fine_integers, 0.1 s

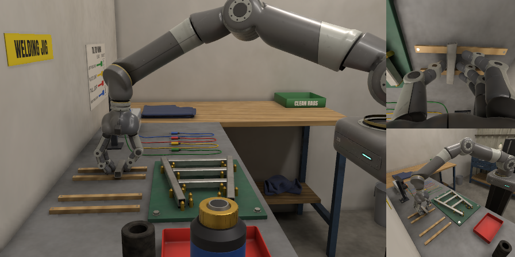R 724 -312 35, 6 0 -100, 100 1 6, 22, tips 0 -22 176, 30 33 178, 0 24 179, -30 34 178. Base. Camera 548 740 417, -5 -97 -25, -100 5 0
72413,-31205,3484,21814,22033,608,2247,0,-2190,17608,3034,3322,17803,0,2387,17937,-3034,3370,17786,0,0,0

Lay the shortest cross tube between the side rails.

72426,-31181,3504,21812,22034,609,248,0,-2009,17604,3034,3267,17796,0,1529,17836,-3034,3382,17782,1,-2,-2
